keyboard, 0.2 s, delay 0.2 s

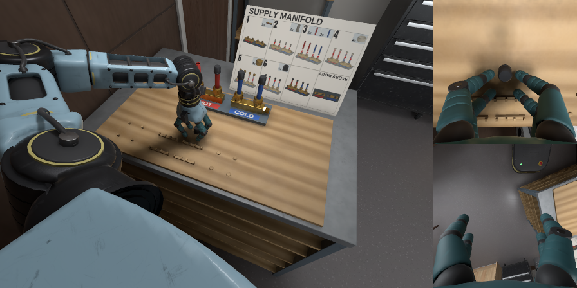R 504 203 -11, 0 100 0, -72 0 69, 112, tips 19 -66 131, 19 66 131, -19 66 131, -19 -66 131. L -74 530 451, 0 100 0, 92 0 -39, 32, tips 18 24 131, 19 -24 131, -19 -24 131, -19 23 131. Base. Head 44 53. Camera 563, 0 80 60, 100 0 0

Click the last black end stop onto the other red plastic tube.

L> x8 thumb 1 -6 0 index 0 6 0 middle 0 6 0 ring 0 -4 1
